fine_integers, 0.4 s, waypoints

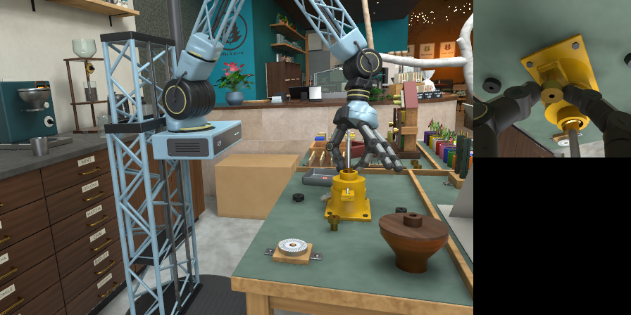R 572 -125 105, -12 -29 -95, 87 -50 4, 21, tips 0 -24 175, 30 119 162, 0 21 177, -30 119 162. Camera 544 -1109 349, -28 94 -21, 96 27 -6
57187,-12452,10527,25348,14539,-3716,2121,0,-2385,17550,3034,11861,16191,0,2066,17739,-3034,11945,16160

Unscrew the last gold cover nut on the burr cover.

57028,-12412,10618,16776,23067,-2194,621,0,-454,16809,3034,10596,17025,0,-634,16539,-3034,10911,16961
